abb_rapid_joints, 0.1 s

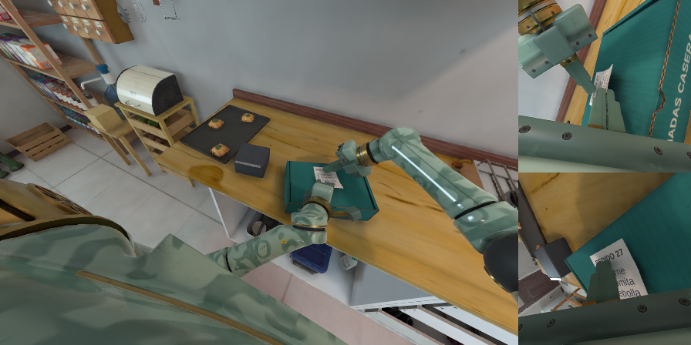R joints 70 12 -70 55 115 -76 -125, 573 13 97, 1 61 -79, -2 -79 -61, 0. L joints 10 -4 -43 105 -24 -66 163, 494 -7 102, 93 -9 -35, -36 -17 -92, 0. Torso joints 419. Base. Head 28 50. Camera 109 36 552, 57 30 -77, 47 -88 0
T_ROB_R: MoveAbsJ [70.2,11.8,-70.4,55.2,115.4,-76.3,-124.9], vmax, fine, tool0;
T_ROB_R: g_MoveTo 0.0;
T_ROB_L: MoveAbsJ [9.8,-3.7,-42.8,105.1,-24.2,-66.1,163.2], vmax, fine, tool0;
T_ROB_L: g_MoveTo 0.2;
Set_torso [419.3];
Set_base [0.0,0.0,0.0];
Set_head [28.0,49.9];

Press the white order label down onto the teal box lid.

T_ROB_R: MoveAbsJ [69.2,11.5,-70.2,54.2,114.7,-75.5,-126.1], vmax, fine, tool0;
T_ROB_L: MoveAbsJ [9.8,-3.7,-42.8,105.2,-24.1,-66.1,163.1], vmax, fine, tool0;
T_ROB_L: g_MoveTo 0.0;
Set_base [0.1,-0.1,0.0];
